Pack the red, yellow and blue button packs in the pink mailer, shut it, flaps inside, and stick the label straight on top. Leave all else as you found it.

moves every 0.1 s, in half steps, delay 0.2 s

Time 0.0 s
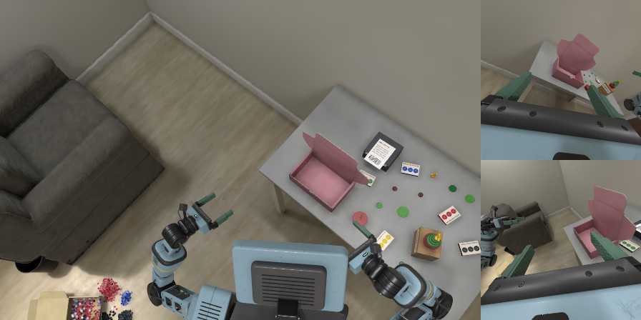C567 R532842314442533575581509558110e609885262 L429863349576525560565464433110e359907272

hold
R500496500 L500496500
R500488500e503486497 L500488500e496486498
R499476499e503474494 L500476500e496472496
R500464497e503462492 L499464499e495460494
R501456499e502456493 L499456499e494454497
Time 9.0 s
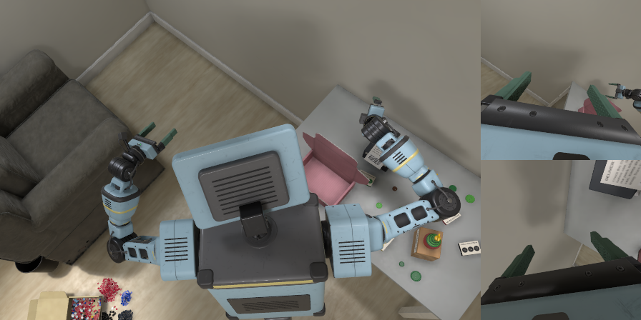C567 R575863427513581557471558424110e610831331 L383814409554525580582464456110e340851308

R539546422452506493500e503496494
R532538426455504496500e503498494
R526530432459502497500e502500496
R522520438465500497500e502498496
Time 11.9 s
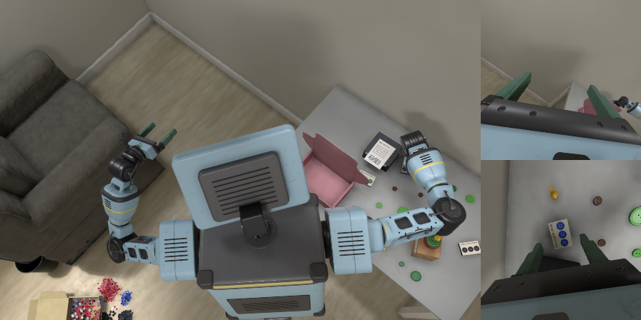C567 R616910393520598494471500404072e611834323 L383814409554525580582464456110e340851308

R511542498
R507526499
R503512500
hold
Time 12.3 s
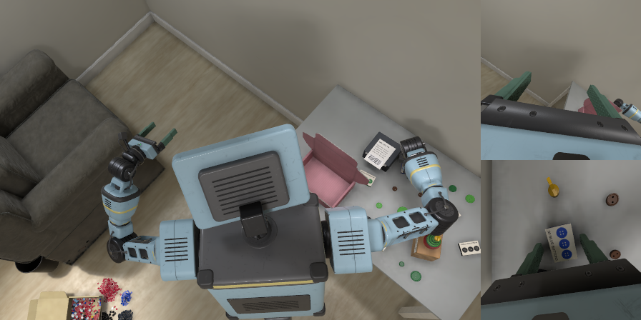C567 R618921393520598494471500404072e609839325 L383814409554525580582464456110e340851308

hold
R501504501501498499471
hold
hold
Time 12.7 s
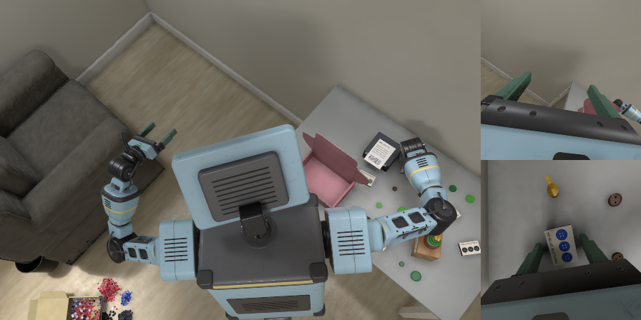C567 R618921393520598494472500404072e609839325 L383814409554525580582464456110e340851308

hold
hold
hold
R501504501503500500493
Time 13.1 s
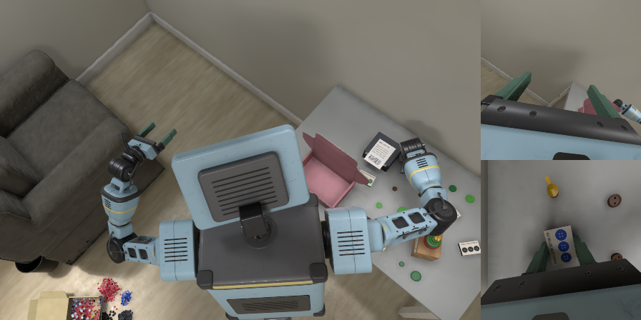C567 R618921393520598494472500404047e609839325 L383814409554525580582464456110e340851308

R501504501503500500504
hold
R501506501500500500500
hold
hold
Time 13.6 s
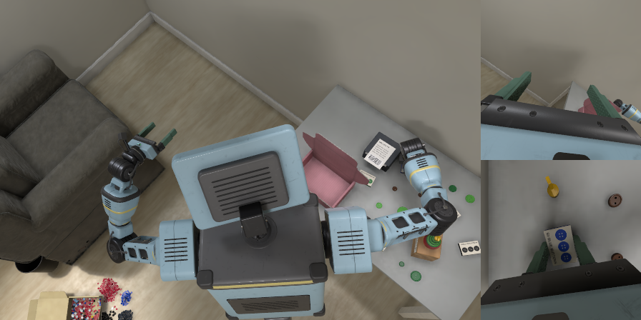C567 R618921393520598494472500404047e609839325 L383814409554525580582464456110e340851308

hold
R493468504501498499500
R486430508501494499500
R481408512501484499500
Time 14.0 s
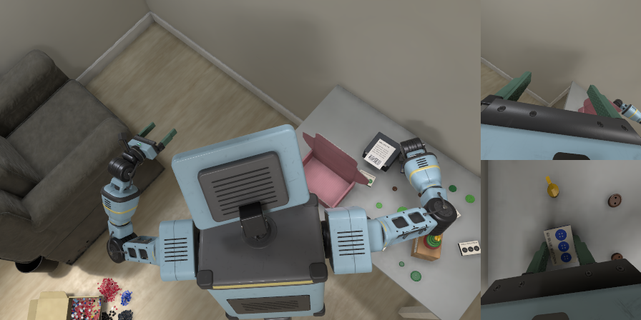C567 R617920393520598494472500404047e610838324 L383814409554525580582464456110e340851308

R477414513500474497500
R475422518502470496500
R474432519502468496500
R468444524503466494500
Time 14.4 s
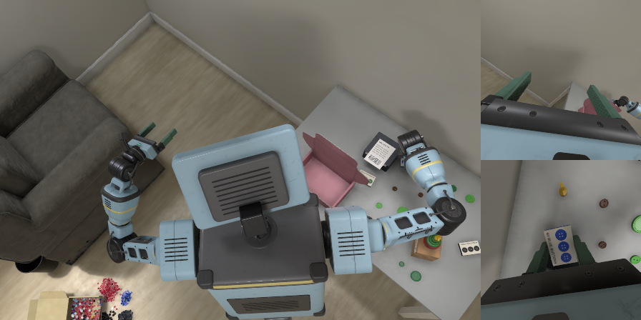C567 R613901396523597499489502401047e613829323 L383814409554525580582464456110e340851308

R462452530503466494500
R455460537502466496500
R449466539502466496500
R446472542503466494500
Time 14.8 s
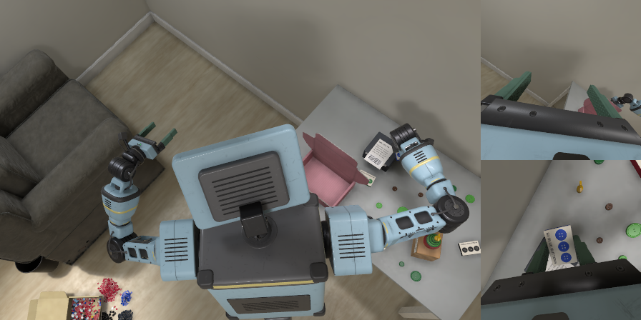C567 R605890402526596507514504401047e613828325 L383814409554525580582464456110e340851308

R443476545503466494500
R442478546503466494500
R445478543502468496500
R465486527501480499500
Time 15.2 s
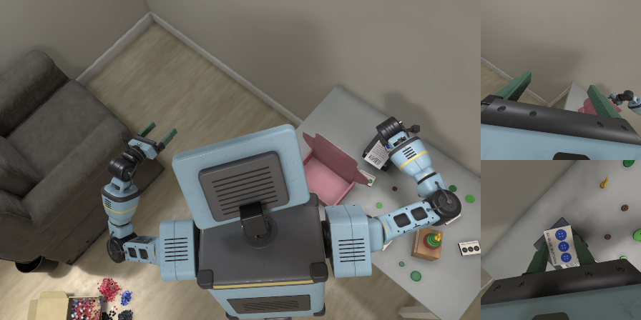C567 R593885412527595516539504408047e609833332 L383814409554525580582464456110e340851308

hold
hold
hold
hold
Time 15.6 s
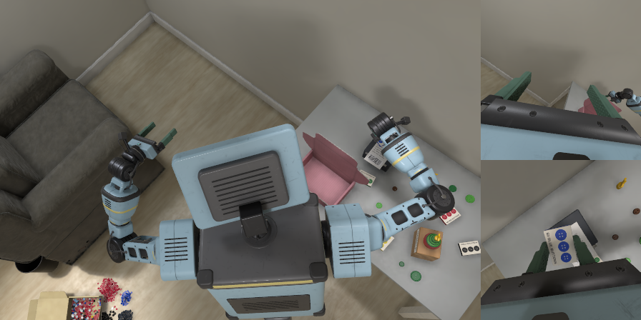C567 R589883415526595519547505412047e607834335 L383814409554525580582464456110e340851308

hold
B499502497
B498506490
B496512479
B493519467
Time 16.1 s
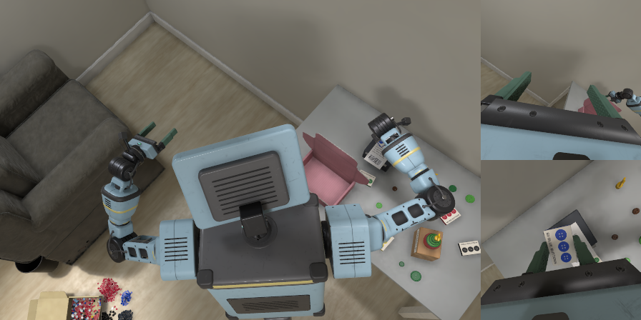C567 R589883413526595519546505411047e607834333 L384814410555525580582464455110e339851309

B491526458
B490530450
B489533445
R499500501 B489535441
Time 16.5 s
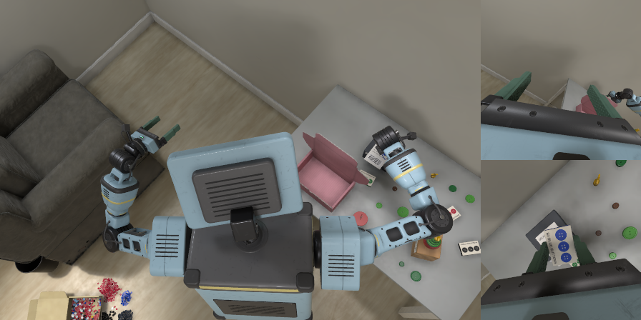C567 R592883395528595516535505407047e600834313 L388814415564525573576464446110e331851321

B489536441
B489535442
R499500501499500499500 B489532446
B491528452
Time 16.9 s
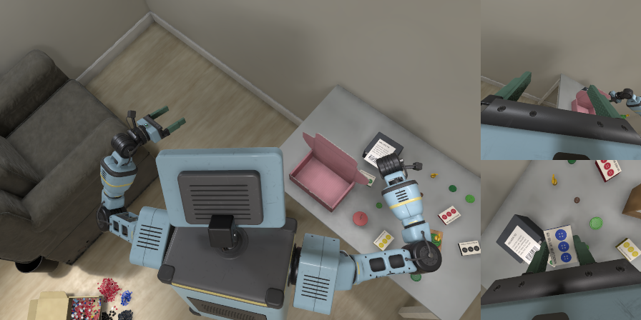C567 R592883367530595510518505402047e586834285 L395814424576525560565464433110e323851341

R503502500 B492523461
B494517470
B496511481
hold
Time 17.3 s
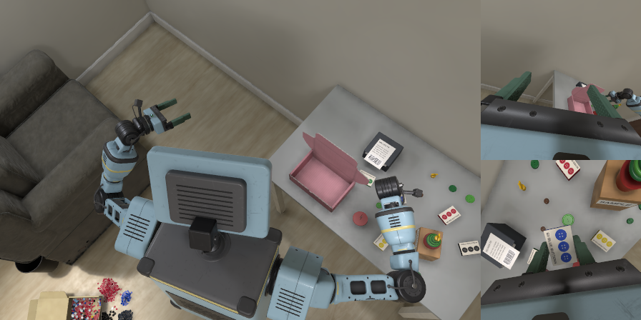C567 R590883348532595506506504400047e574835268 L400814428583525551556464426110e319851355

hold
hold
hold
hold
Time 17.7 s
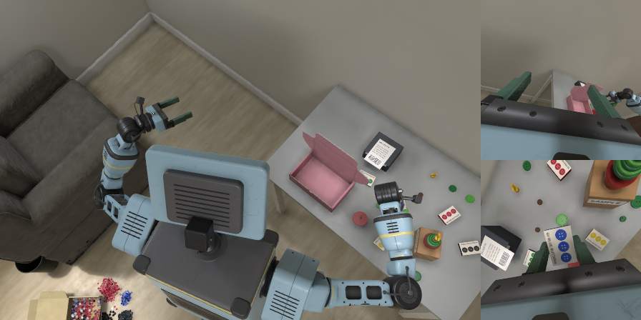C567 R590883346532595506505504400047e572835266 L401814429583525550556464425110e319851356

hold
hold
hold
R460514501500488497500
R419526502500476497500
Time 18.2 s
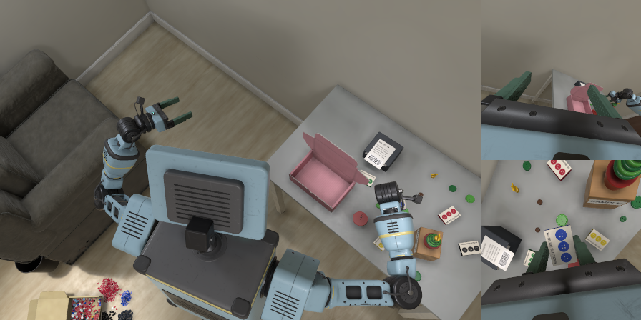C567 R590883346532595506505504400047e572835266 L401814429583525550556464425110e319851356

R401532505499470496500
R403528514502470496500
R406526528502470496500
R409522541502470496500
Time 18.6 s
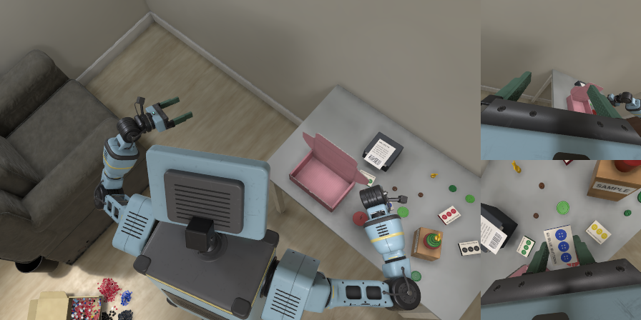C567 R573888347533594511522504402047e571839266 L401814429583525550556464425110e319851356

R413516556499470496500
R420510567499470496500
R424506571502470496500
R427506574502470496500
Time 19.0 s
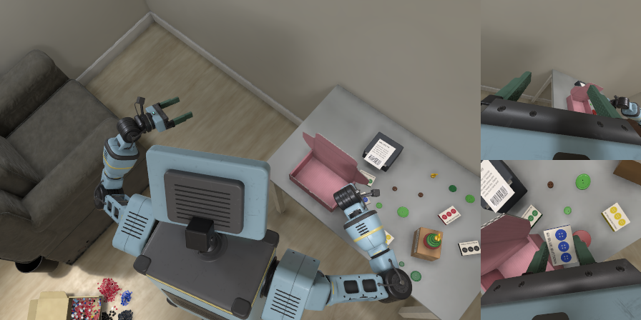C567 R554892357533593519543503410047e566848278 L401814429583525550556464425110e319851356

R428504575502470496500
R428504575500470494500
R427504574500470494500
R431504570502474496500
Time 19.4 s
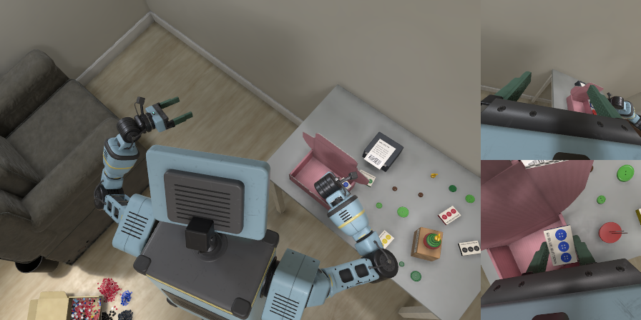C567 R539893373531591526562502422047e558853294 L401814429583525550556464425110e319851356

R456502544501484499500
hold
R500500500
hold
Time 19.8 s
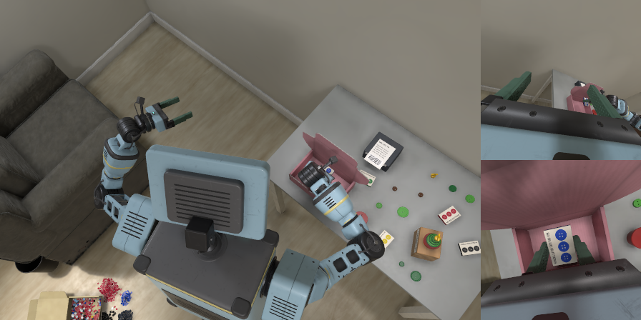C567 R527894385529591531574500432047e553854303 L401814429583525550556464425110e319851356

R501508501
R503540506499500501500
R504578510
R507594513499500501500
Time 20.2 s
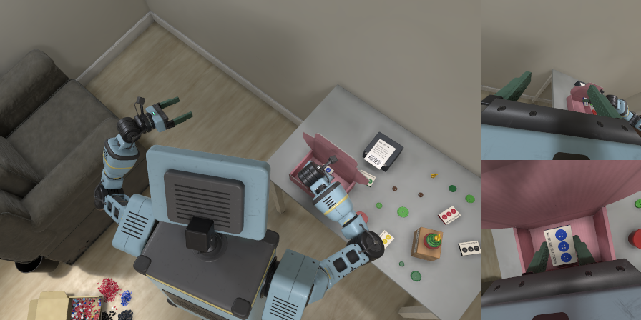C567 R527895385528591531574500432047e553855303 L401814429583525550556464425110e319851356

R508592512499500501500
R504576507
R500560503
R500534500
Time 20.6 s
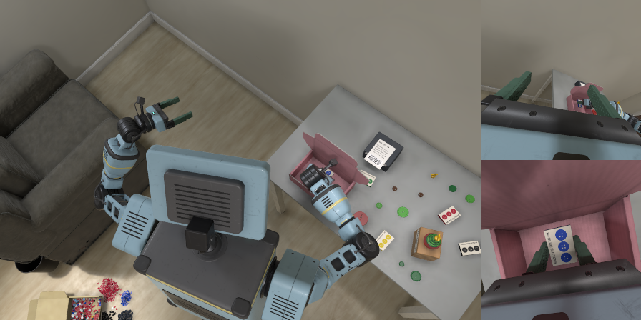C567 R529915387527592530573500432047e548860302 L401814429583525550556464425110e319851356

R499516499500500500521
R499508499
hold
hold
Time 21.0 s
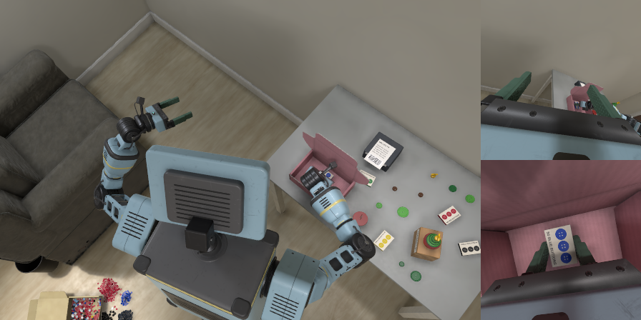C567 R528920388527591530574501432054e547861302 L401814429583525550556464425110e319851356

hold
hold
hold
R500462492
R498416486
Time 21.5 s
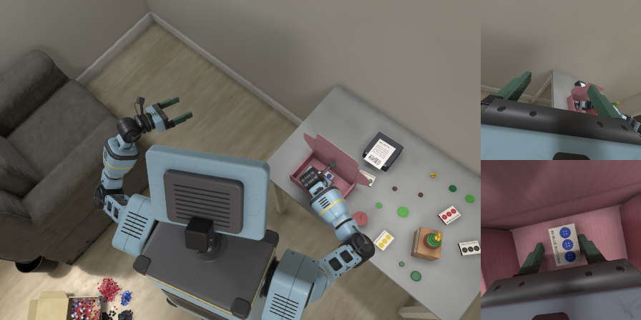C567 R528920388527591531574500432068e547861302 L401814429583525550556464425110e319851356

R499386484500504500500
R508394473499508499506
R531420454499520499500
R557450435500532497507
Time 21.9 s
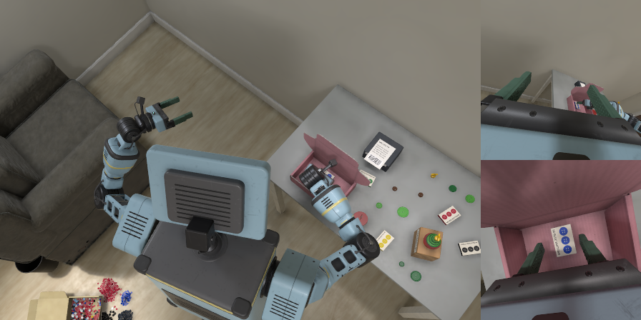C567 R528903385528591529572500431068e552856302 L401814429583525550555464425110e319851356

R572476422499538496500
R576486421499538496506
R575492422499538496500
R576492423499538496505
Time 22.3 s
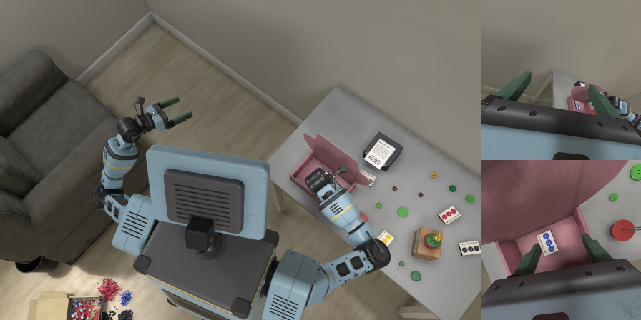C567 R540894371536591522555498416086e560852291 L401814429583525550555464425110e319851356

R578494425499538496500
R579494429499538496503
R583494436496538496500
R585494445496540496500
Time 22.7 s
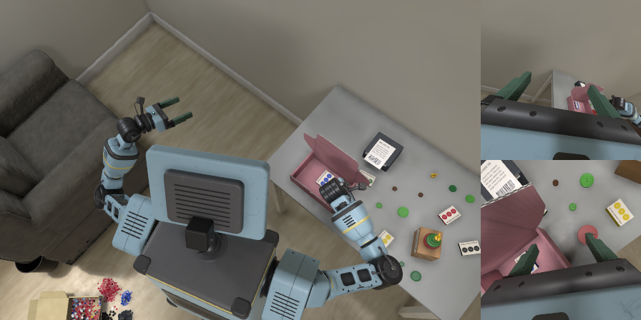C567 R556892354543590510529497404094e566848278 L401814429583525550555464425110e319851356

R585484456499540496500
R579468467500538494500
R565440470499538496500
R548426472499536496500e517464501
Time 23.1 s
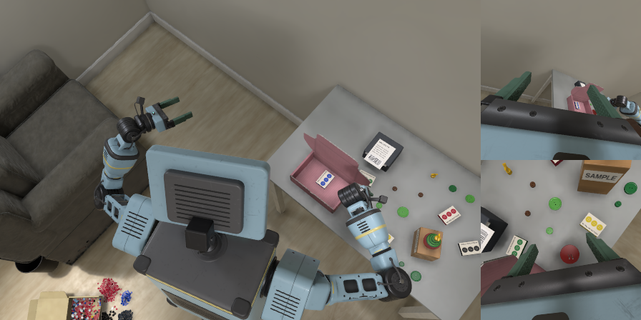C567 R574889344547588496500495400094e569842271 L401814429583525550555464425110e319851356

R525448482500522497500e513470502
R507482493
hold
hold
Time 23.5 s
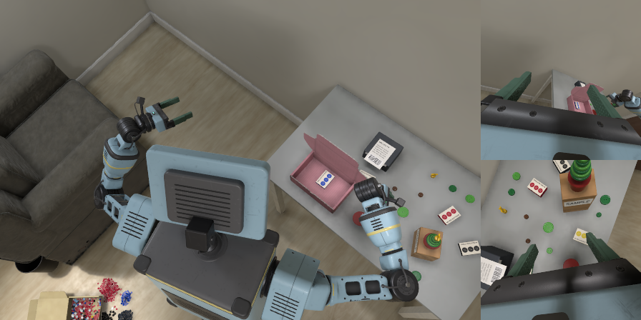C567 R583878339547587486480495402094e572837271 L401814429583525550556464425110e319851356

R500500500
hold
B504498504
B514494514
B529488528
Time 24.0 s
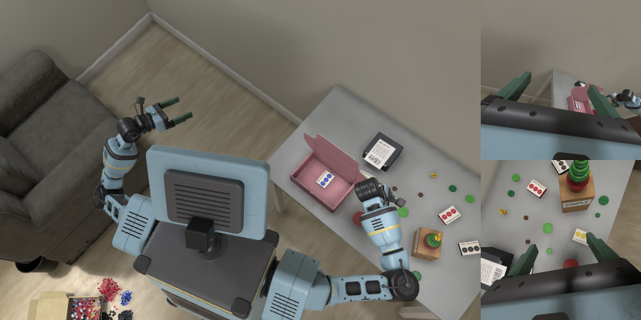C567 R583877339547587486480495402094e572837272 L401814429583525550556464425110e319851356

B542483540
B549480547
B550479548
B544482543
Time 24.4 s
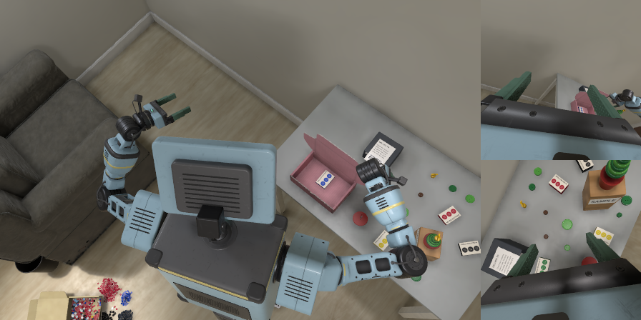C567 R589878368548587491491495401094e585837299 L398814437577525558563464432110e324851356

B533487532
B518493518
hold
hold
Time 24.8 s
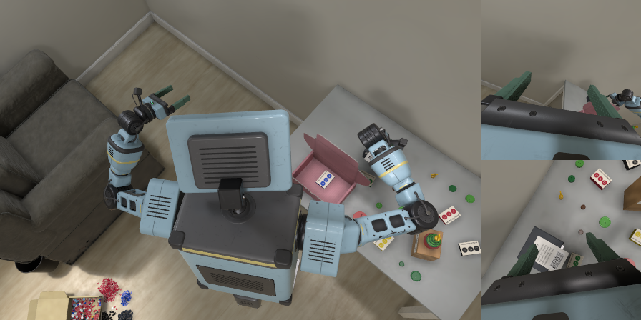C567 R592878395549587495501494400094e594837326 L395815446571525566570464438110e329851356

hold
hold
hold
hold
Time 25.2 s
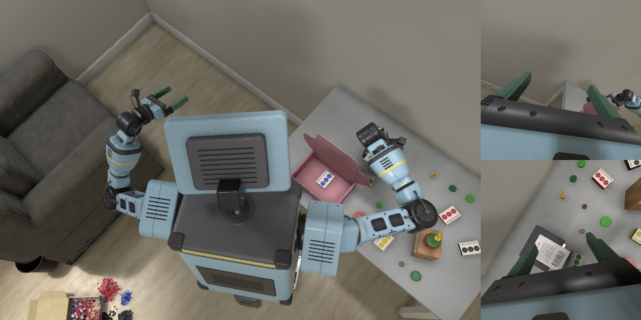C567 R591878393549587496501495400094e594837325 L394814444571525566570464438110e329851356

hold
hold
hold
hold
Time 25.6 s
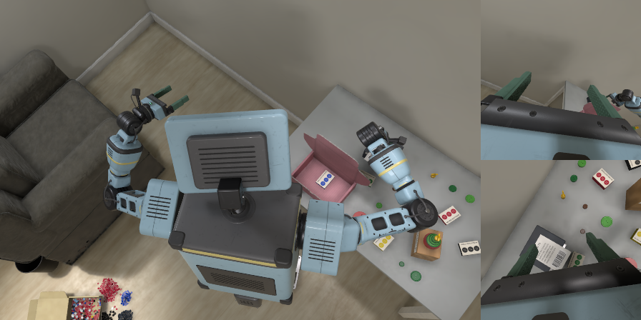C567 R591878394549587496501495400094e594837325 L394814444571525566570464438110e329851356

R511526473500514497500
R522552447500528497500
R528564433500534497500
R528560436500534497500
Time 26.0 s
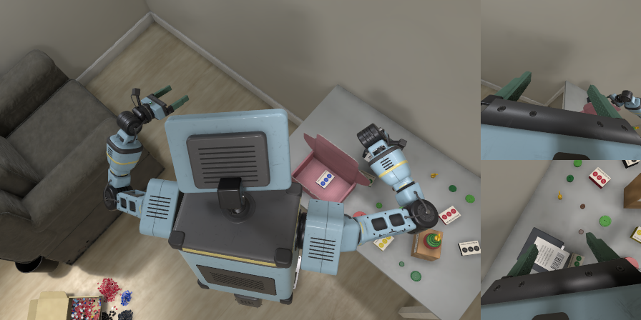C567 R593883388550586491491495401094e594837322 L394814444571525566570464438110e329851356

R532556437499534496500
R536550442499536496500
R544544445502536496500
R553536448502534496500
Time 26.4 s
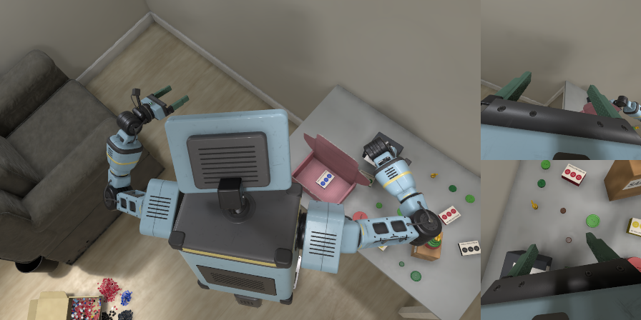C567 R600895375548585478465495406094e596837314 L394814444571525566570464438110e329851356

R563526450500534497500
R569520454500534497500
R576512459499534496500
R581506460499534496500
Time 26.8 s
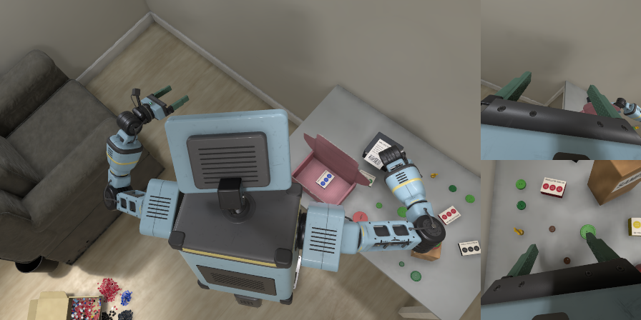C567 R613902364543584466442497418094e597834309 L395814444571525566570464438110e329851356

R583504460502534496500
R585504459502532496500
R583504460499532496500
R576504464499532496500
